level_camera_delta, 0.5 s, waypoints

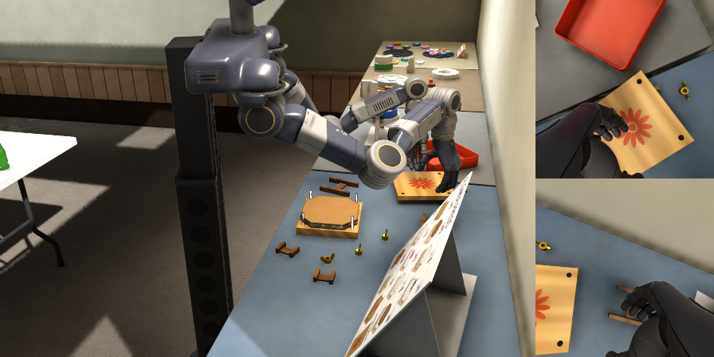R 436 672 1356, -42 83 35, 68 55 -48, 60, tips 15 9 124, 21 84 125, 4 84 125, -12 85 121, -27 87 109. L 453 701 1517, 0 73 -68, -7 -68 -73, 60, tips 15 -9 125, 21 -84 125, 4 -85 125, -12 -85 121, -27 -87 109. Base. Camera 1658, -2 44 90, 100 5 0

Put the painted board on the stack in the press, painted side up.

R514520544510566506499t500500500i500500500m500500500r500500500l500500500 L515504562500500500500t500500500i500501500m500501500r500500500l500500500 B500500500
